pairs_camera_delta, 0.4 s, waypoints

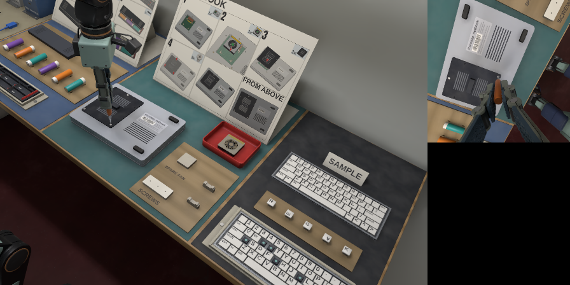R -263 -107 916, -10 69 72, 4 72 -69, 11. Base. Camera 739, 9 -68 -73

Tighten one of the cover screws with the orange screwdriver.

position x=+1 y=+2 z=-1 rotation rx=+5.2 ry=-37.5 rz=-39.4 grip=-5 | base forward=+0 left=+0 turn_left=+0.0
